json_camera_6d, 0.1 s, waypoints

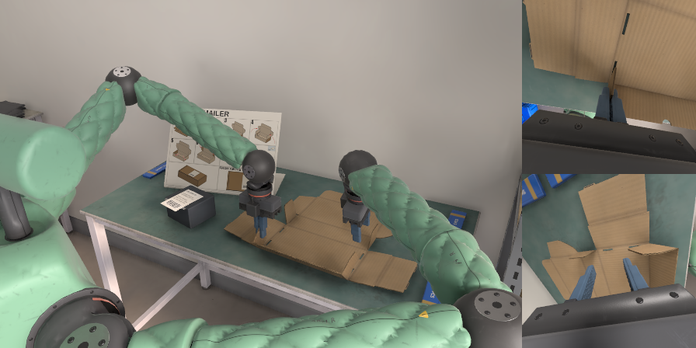R 260 144 1131, 18 75 64, -50 63 -59, 50. L 0 167 1238, 3 90 44, 84 22 -50, 2. Camera 770, -4 -89 -45
{"right": {"position": [0.260, 0.144, 1.131], "rotation": [0.845, 0.217, -0.489, -0.503, 0.631, -0.590], "gripper": 0.050}, "left": {"position": [0.000, 0.167, 1.238], "rotation": [0.542, -0.386, 0.747, 0.840, 0.217, -0.498], "gripper": 0.002}}

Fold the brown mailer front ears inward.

{"right": {"position": [0.260, 0.144, 1.131], "rotation": [0.845, 0.217, -0.489, -0.504, 0.631, -0.590], "gripper": 0.050}, "left": {"position": [0.007, 0.163, 1.250], "rotation": [0.532, -0.155, 0.833, 0.840, 0.218, -0.496], "gripper": 0.000}}
